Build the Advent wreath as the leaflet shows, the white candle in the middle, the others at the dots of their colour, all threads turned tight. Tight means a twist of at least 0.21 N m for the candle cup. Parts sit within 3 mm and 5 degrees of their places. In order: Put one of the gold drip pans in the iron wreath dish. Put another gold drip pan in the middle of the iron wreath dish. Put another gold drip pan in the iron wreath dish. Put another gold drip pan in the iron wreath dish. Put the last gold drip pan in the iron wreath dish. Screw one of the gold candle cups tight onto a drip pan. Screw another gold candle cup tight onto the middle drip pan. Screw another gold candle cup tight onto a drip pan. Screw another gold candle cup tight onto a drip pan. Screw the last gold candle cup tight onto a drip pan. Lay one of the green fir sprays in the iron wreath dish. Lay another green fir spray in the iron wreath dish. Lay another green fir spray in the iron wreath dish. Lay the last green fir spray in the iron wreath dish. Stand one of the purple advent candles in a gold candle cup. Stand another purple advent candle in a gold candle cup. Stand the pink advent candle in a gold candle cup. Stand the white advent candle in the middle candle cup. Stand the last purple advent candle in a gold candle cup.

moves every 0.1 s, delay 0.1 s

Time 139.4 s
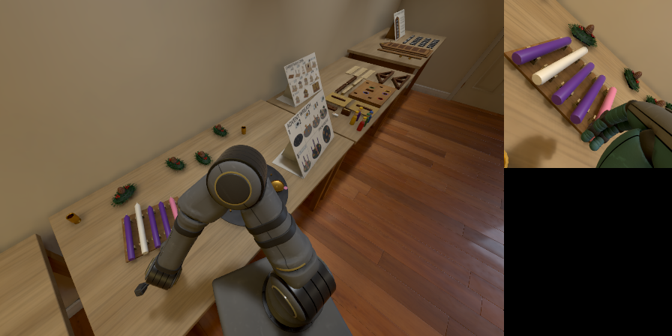C548 R434668301500600500452500588047t513509604i517569605m503569605e495560302 E478548

R479507464499486501500
R487506479500491500500
R494503490500495500500
R498501497
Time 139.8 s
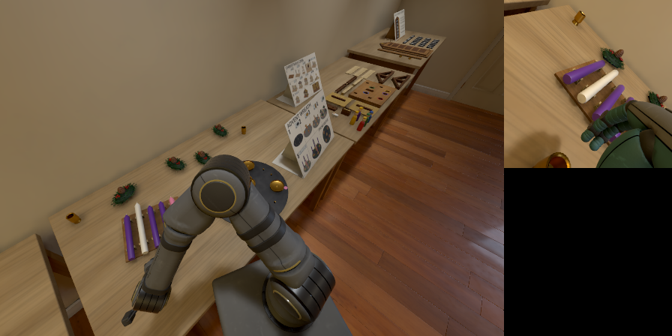C548 R427670290500600500440500580047t513509604i517569605m503569605e488564301 E478548

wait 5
R501499501
R502499502
hold
hold
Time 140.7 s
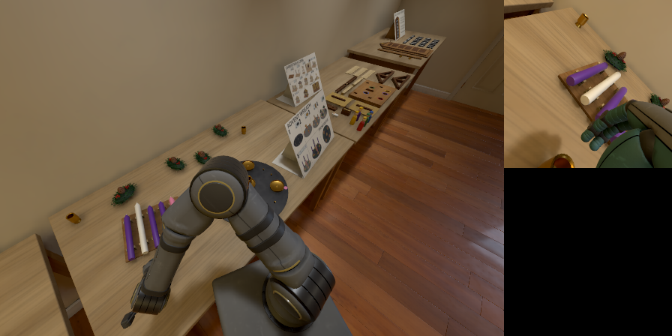C548 R426670289500600500439500579047t513509604i517569605m503569605e487565301 E478548

hold
hold
R500506500
R500513499
R501520499
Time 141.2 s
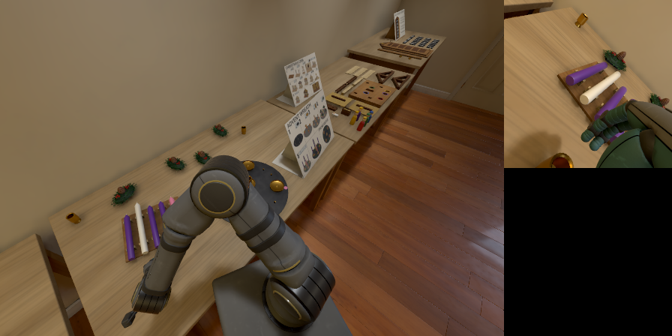C548 R427671289500600500439500579047t513509604i517569605m503569605e487565301 E478548

R501522500t500504500i500497500m500497500
R501522500t500510500i500492500m500492500
R501519500t500513500i500488500m500488500
Rt500505500i500494500m500494500
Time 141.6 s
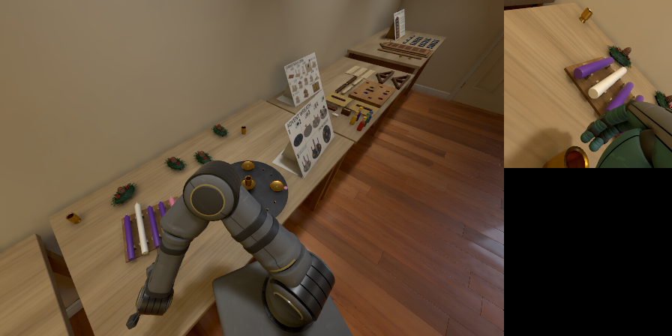C548 R427677289500600500439500579042t513512604i517566605m503567605e483569302 E478548

R501506500t500504500i500497500m500499500
Rt501509498i500495499m500499499
Rt501510498i500494499m500498499
Rt500504499i500497499m500499500
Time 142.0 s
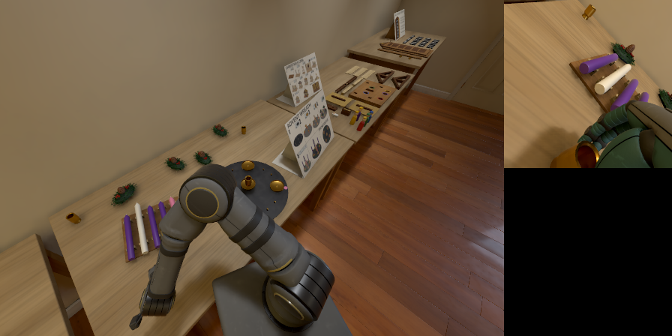C548 R427680289500600500439500579028t513520604i517560605m503561605e481572302 E478548

Rt500506499i500494499m500497500
Rt500507499i500493499
Rt500510498m500496499
R501494503i500493498
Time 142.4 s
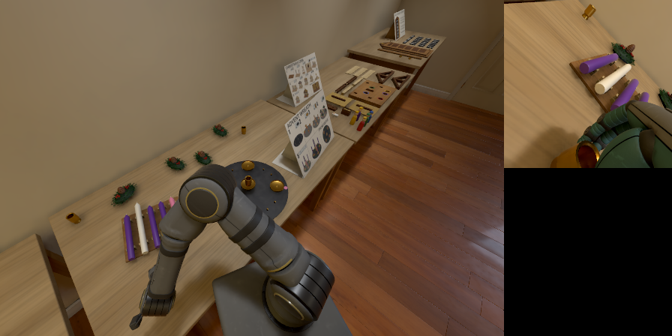C548 R427680289500600500439500579026t513521604i518559605m503559605e481572302 E478548

R500483506500499500500t501512497i499491498m500495499
R501471519500495500500
R502463538500489501500
R507461558500483500500t501513497
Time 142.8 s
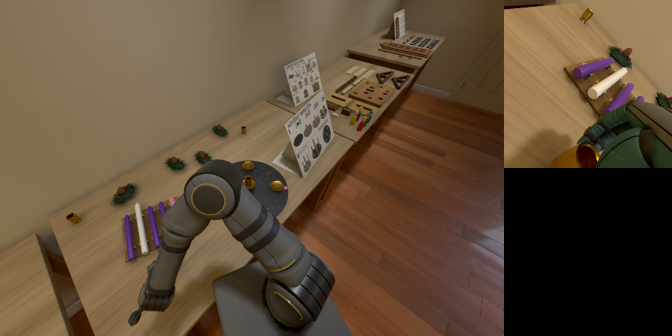C548 R427675292500600500437500578025t513521604i517558605m503559605e484569302 E478548

R513462571500478500500t501515496i500490497
R522465577500474500500t501516495i500489497m500495498
R531469579500472500500
R540474577500470500500
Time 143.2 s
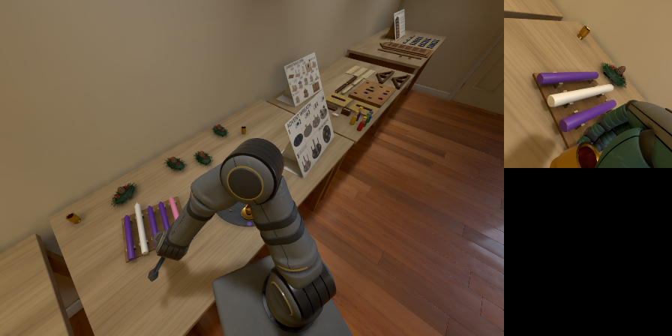C548 R430664313500600500420500561024t513521604i518558605m503559605e501557303 E478548

R548479574500470500500
R556485570500470500500
R562490567500470500500e546506522
R567494564500471500500
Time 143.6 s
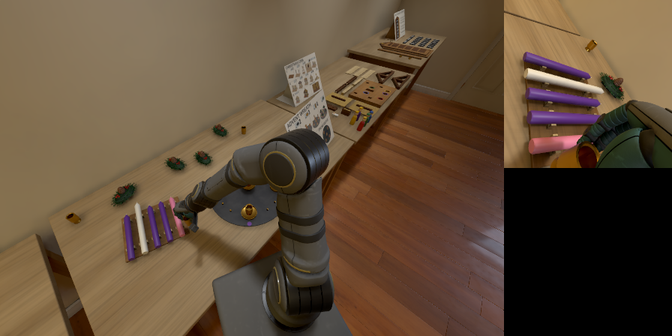C548 R445657336500600500405500531024t513521604i518558605m503559605e517554304 E478548

R570497560500471500500
R573501555499472500500
R576505551499473500500
R578508548499474500500
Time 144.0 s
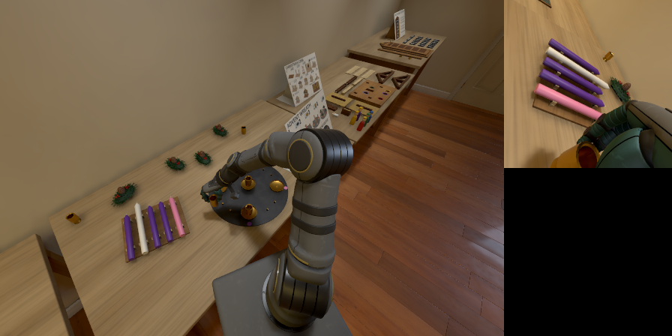C548 R466657355499600500400499500024t513521604i518558605m503559605e529557311 E478548

R579510545500475500500
R580513542500476500500
R580515540500477499500
R581517539500478499500
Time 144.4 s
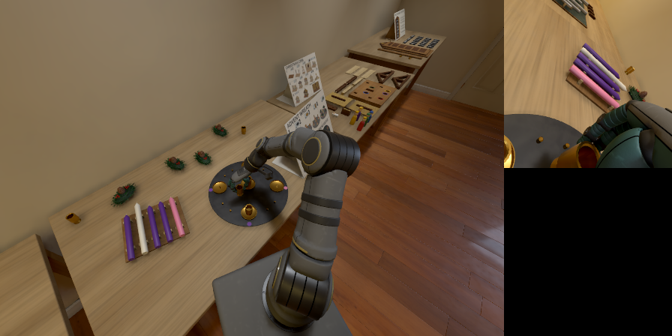C548 R491660369499600500404499473024t513521604i518558605m503559605e538566319 E478548

R580518538500479499500
R577519536500480500500
R570519534500482500500
R557518529500485499500
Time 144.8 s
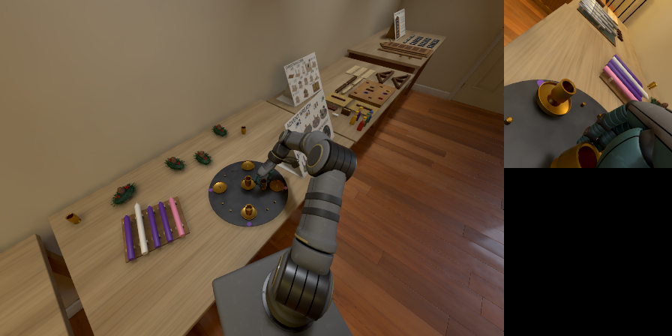C548 R516665381499600500413499451024t513521604i518558605m503559605e545579327 E478548

R541516522500489499500
R524511515500493499500
R511506508
hold
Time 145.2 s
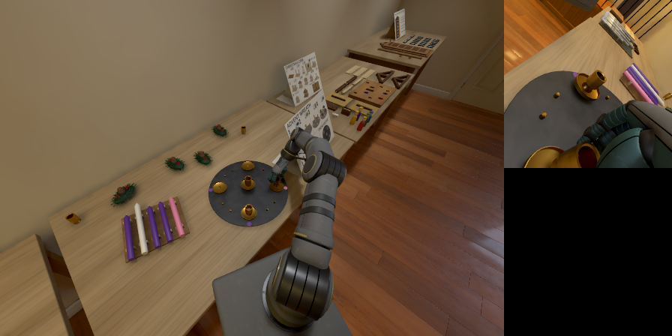C548 R530670387499600499419499441024t513521604i518558605m503559605e546593333 E478548

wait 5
R499500500
hold
hold
R499500500t502516496m501494498
R499501500
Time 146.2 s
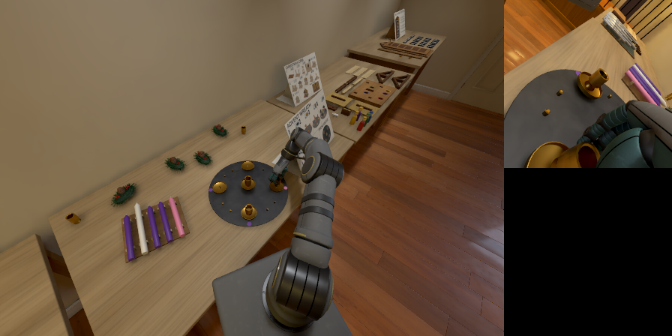C548 R530671388500600500420500440024t513521604i518558605m503559605e546595334 E478548

R499503500
R500505500
R500507500
R500507500
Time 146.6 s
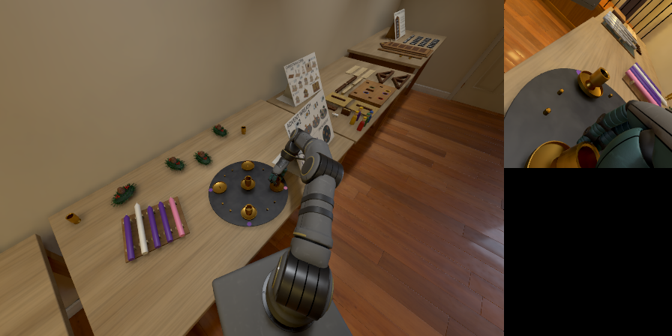C548 R530672388500600500420500440024t513521604i518558605m504558605e546596334 E478548

R500507500
R500499500
hold
hold
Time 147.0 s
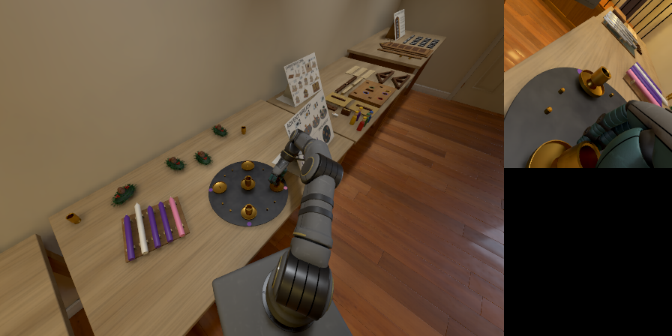C548 R530673388500600500420500440024t513521604i518558605m504558605e546597334 E478548

hold
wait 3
R501499501
hold
R501501501
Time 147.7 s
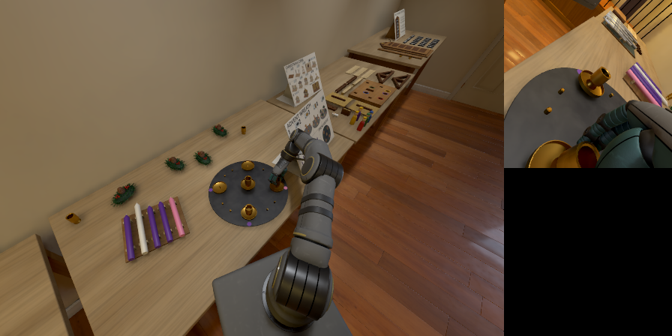C548 R530672388500600500420500440024t513521604i518558605m504558605e546596334 E478548

R501504501
R500506501
R500507500
R500507500
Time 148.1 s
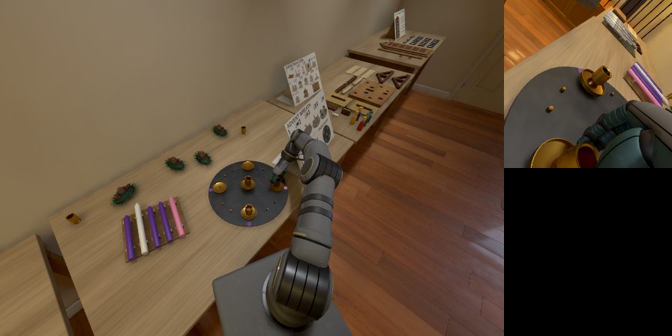C548 R530673388500600500420500440024t513521604i518558605m504558605e546597334 E478548

R500506500
R500499500
hold
hold
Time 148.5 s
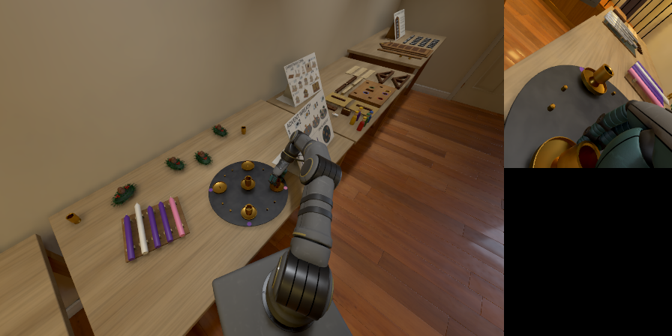C548 R530674388500600500420500440024t513521604i518558605m504558605e546598335 E478548

hold
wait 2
R499500500500506500500
R499500499500513500500
R499500499500524500500
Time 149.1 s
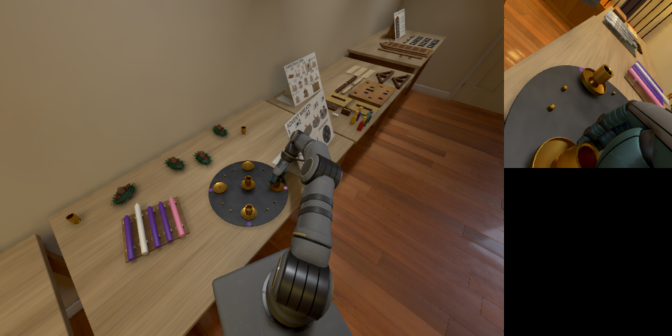C548 R530674388500600500419500441024t513521604i518558605m504558605e546597334 E478548

R499500499500535500500
R499500499500548500500
R499499499500559500500t503516495
R499499500500566500500
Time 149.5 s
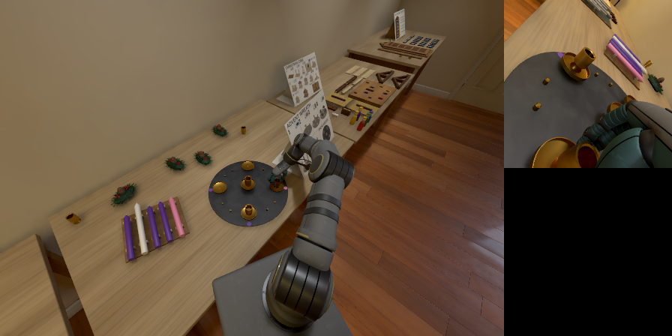C548 R530674388500600500404500470024t513521604i518557605m504558605e551590330 E478548

R500499500500569500500
R500500500500571501500
R501500499500571500500
R501500499500571500500
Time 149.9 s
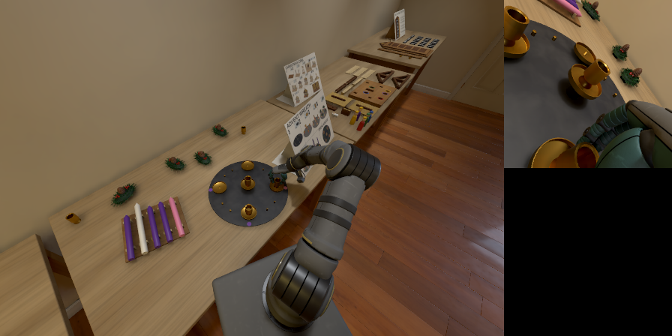C548 R529674388500600500409500542024t514520604i518557605m504557605e555576321 E478548

R501500499499571500500
R501500499499571500500
R501500499499571500500e501498498
R501500499499570499500
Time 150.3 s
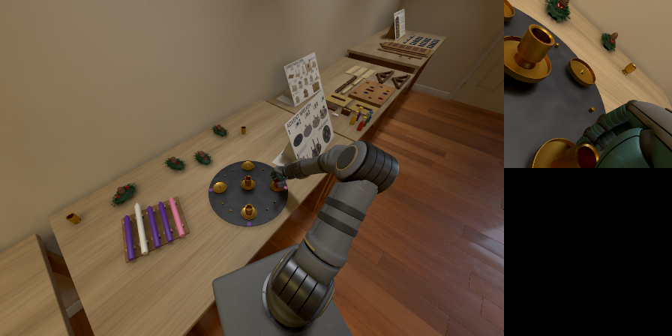C548 R530674388499600500465500594024t514521604i518557605m504558605e555569314 E478548

R501500499500570499500e486507516
R501500499500570499500
R501499499500571499500
R501499499499571499500e475523530
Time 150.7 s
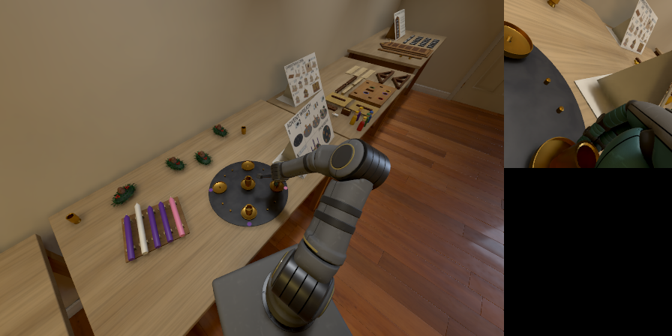C548 R530674388499600500540500592024t515521604i518558605m504558605e552571318 E478548

R500500499499571499500
R500500499499571499500t499516496
R500500498499570499500
R500499498499570499500
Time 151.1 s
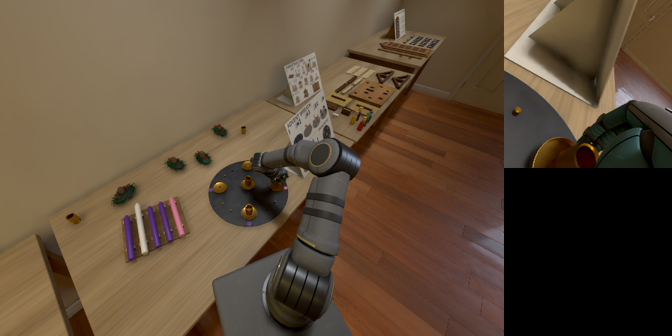C548 R530674388499600501593501537024t515521604i518557605m504557605e545578327 E478548

R500500498498568500500t500513497i499493498m500497499
R500500498499555500500t500505499i500498499m500499499
R500500498499538500500t501500500i500501500m500501500
Rt501499500i500501500m500501500
